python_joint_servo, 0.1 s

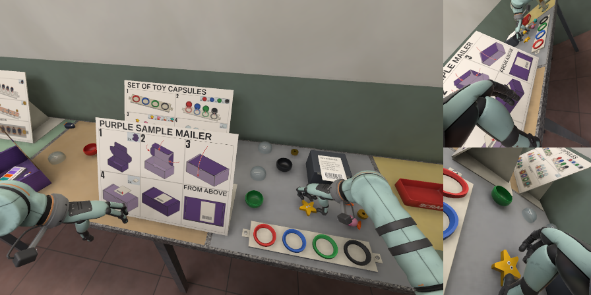R joints 31 30 -16 87 77 -81 -6, 529 -194 824, 0 1 -100, 66 75 1, 28, tips 13 11 91, 13 67 92, 5 37 62. L joints -22 80 11 131 99 -52 -3, 323 327 931, 3 -2 -100, -71 71 -4, 66, tips 12 0 104, 18 -78 105, 3 -78 105. Torso joints 273. Base. Camera 127 14 1407, 73 12 -67, 15 -99 -1
right.servo_j([0.533, 0.521, -0.279, 1.512, 1.337, -1.417, -0.096])
right.gripper.move(0.028)
right.move_thumb(0.013, 0.011, 0.091)
right.move_index(0.013, 0.067, 0.092)
right.move_middle(0.005, 0.037, 0.062)
left.servo_j([-0.382, 1.404, 0.186, 2.294, 1.726, -0.915, -0.057])
left.gripper.move(0.066)
left.move_thumb(0.012, 0.000, 0.104)
left.move_index(0.018, -0.078, 0.105)
left.move_middle(0.003, -0.078, 0.105)
torso.move(0.273)
base.move(0.000, 0.000, 0.000)

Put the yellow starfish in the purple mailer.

right.servo_j([0.515, 0.500, -0.286, 1.470, 1.306, -1.362, -0.154])
right.move_thumb(0.012, 0.011, 0.091)
right.move_middle(0.005, 0.037, 0.063)
left.move_thumb(0.013, -0.001, 0.105)
left.move_index(0.018, -0.079, 0.105)
